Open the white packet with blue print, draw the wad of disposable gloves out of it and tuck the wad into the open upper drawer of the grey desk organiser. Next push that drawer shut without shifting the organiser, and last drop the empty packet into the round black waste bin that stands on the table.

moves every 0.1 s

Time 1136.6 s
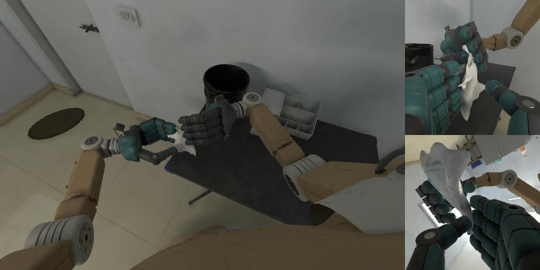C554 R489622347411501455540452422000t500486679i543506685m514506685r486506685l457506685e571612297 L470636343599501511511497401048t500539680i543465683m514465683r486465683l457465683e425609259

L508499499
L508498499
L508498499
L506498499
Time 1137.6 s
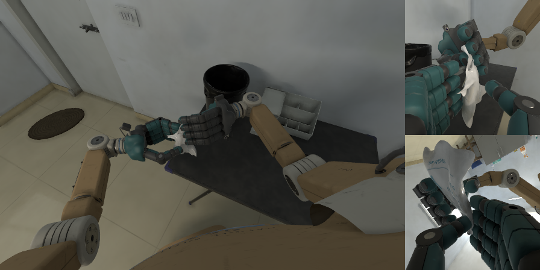C554 R489622347411500455540452422000t500486679i543506685m514506685r486506685l457506685e571612297 L474636343599501511511497401045t500537680i543467683m514467683r486467683l457467683e428610259

Lt500495500
Lt500495500i500505500m500505500r500505500l500505500
Lt500495500i500505500m500505500r500505500l500505500
Lt500495500
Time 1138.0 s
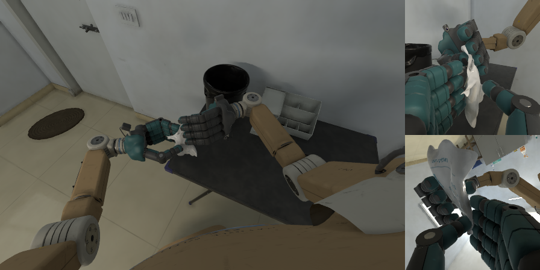C554 R489622347411500455540452422000t500486679i543506685m514506685r486506685l457506685e571612297 L474636343599501511511497401034t500532680i543472683m514472683r486472683l457472683e428610259

Lt500495500i500505500m500505500r500505500l500505500
Lt500495500i500505500m500505500r500505500l500505500
Lt500495500
Lt500495500i500505500m500505500r500505500l500505500
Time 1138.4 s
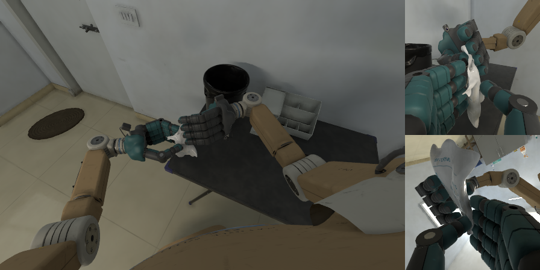C554 R489622347411500455540452422000t500486679i543506685m514506685r486506685l457506685e571612297 L474636343599501511511497401024t500527680i543477683m514477683r486477683l457477683e428610259

Lt500495500i500505500m500505500r500505500l500505500
Lt500495500
Lt500495500i500505500m500505500r500505500l500505500
Lt500495500i500505500m500505500r500505500l500505500
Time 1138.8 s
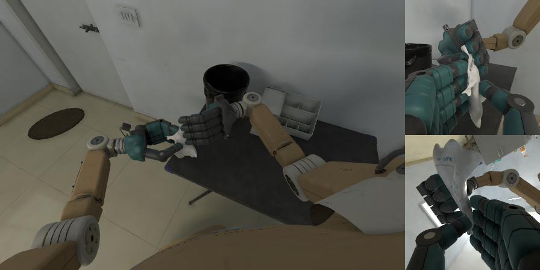C554 R489622347411501455540452422000t500486679i543506685m514506685r486506685l457506685e571612297 L474636343599501511511497401014t500523680i543482683m514482683r486482683l457482683e428610259

Lt500495500i500505500m500505500r500505500l500505500
Lt500495500i500505500m500505500r500505500l500505500
Lt500495500i500505500m500505500r500505500l500505500
Lt500495500i500505500m500505500r500505500l500505500
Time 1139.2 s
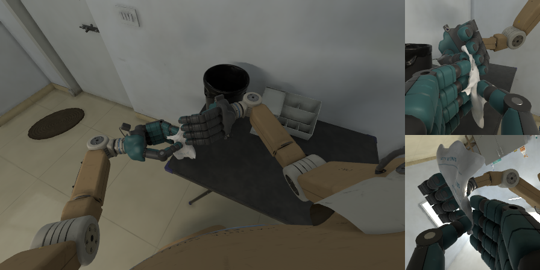C554 R489622347411501455540452422000t500486679i543506685m514506685r486506685l457506685e571612297 L474636343599501511511496401006t500519681i543487684m514487684r486487684l457487684e428610259

Lt500494500i500505500m500505500r500505500l500505500
Lt500494500i500506500m500506500r500506500l500506500
Lt500498499i500506499m500506499r500506499l500506499
Rt500525488 Li500507499m500507499r500507499l500507499
L501498498t500488496i500506498m500506498r500506498l500505498
Lt500478490i500509496m500509496r500509496l500509496
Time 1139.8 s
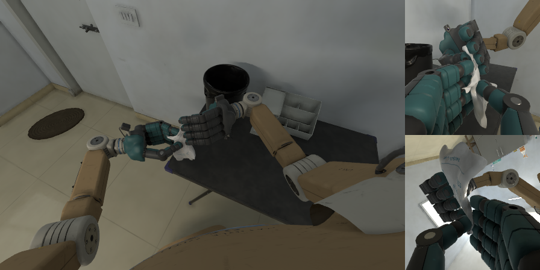C554 R489622347411501455540452422000t500486679i543506685m514506685r486506685l457506685e571612297 L474636343599501511511496401001t500519682i543492685m514492685r486492685l457492685e428610259

Lt500469485i500512494m500512494r500512494l500512494
Lt500470485
Lt500471485
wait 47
Rt500519491i500492495m500491495r500492495l500492495
Rt500504498i500505498m500504498r500505498l500505498
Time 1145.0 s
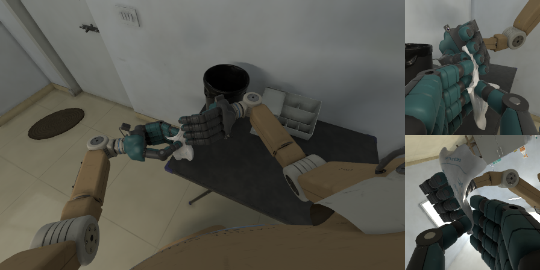C554 R489622347411501455540452422000t500486679i543506684m514507684r486506684l457506684e571612297 L474636343599501511511496401000t500515680i543492684m514492684r486492684l457492684e428610259

Rt500490501i500515499m500515499r500515499l500515499
Rt500486502i500513499l500513499
Rt500483503i500512500m500514500r500512500l500512500
Rt500483503m500507500
